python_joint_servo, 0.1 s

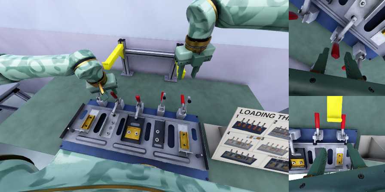R joints 119 23 -104 96 -109 108 19, 476 -106 324, 5 -11 -99, 26 -96 12, 46. L joints 93 61 -93 132 -139 99 -114, 410 234 215, 27 -1 -96, -38 92 -11, 36. Torso joints 360. Base. Head 10 52. Camera 133 13 589, 61 11 -79, 17 -98 0
right.servo_j([2.079, 0.410, -1.812, 1.668, -1.906, 1.888, 0.324])
right.gripper.move(0.046)
left.servo_j([1.632, 1.056, -1.616, 2.307, -2.430, 1.725, -1.985])
left.gripper.move(0.036)
torso.move(0.360)
base.move(0.000, 0.000, 0.000)
head.move(0.175, 0.907)

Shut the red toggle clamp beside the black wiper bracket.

right.servo_j([2.015, 0.287, -1.860, 1.593, -1.989, 1.852, 0.441])
left.servo_j([1.670, 1.064, -1.596, 2.325, -2.396, 1.763, -2.000])
base.move(0.000, 0.000, 0.001)
